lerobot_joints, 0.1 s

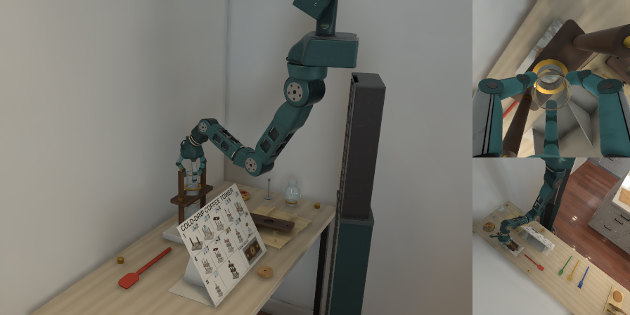R joints 33 24 90 11 -73 153, 506 -279 256, 1 -15 -99, -99 15 -3, 48, tips 0 -31 152, 28 16 152, -29 17 152. Torso joints 811. Base. Camera 82 1689 1094, 12 -93 -35, -99 -14 3
{"j1.pos": 33.5, "j2.pos": 24.1, "j3.pos": 90.0, "j4.pos": 10.7, "j5.pos": -72.8, "j6.pos": 153.1, "grip.pos": 33, "thumb_x.pos": 0.0, "thumb_y.pos": -31.5, "thumb_z.pos": 152.4, "index_x.pos": 28.2, "index_y.pos": 16.3, "index_z.pos": 152.1, "middle_x.pos": -28.9, "middle_y.pos": 16.7, "middle_z.pos": 152.3, "t1.pos": 810.5, "forward.pos": 0.0, "left.pos": 0.0, "turn_left.pos": 0.0}

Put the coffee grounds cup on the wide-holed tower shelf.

{"j1.pos": 33.5, "j2.pos": 23.6, "j3.pos": 88.5, "j4.pos": 10.9, "j5.pos": -70.7, "j6.pos": 152.7, "grip.pos": 23, "thumb_x.pos": 0.0, "thumb_y.pos": -20.6, "thumb_z.pos": 148.9, "index_x.pos": 14.2, "index_y.pos": 10.3, "index_z.pos": 147.1, "middle_x.pos": -15.2, "middle_y.pos": 8.9, "middle_z.pos": 147.3, "t1.pos": 810.6, "forward.pos": 0.0, "left.pos": 0.0, "turn_left.pos": 0.0}
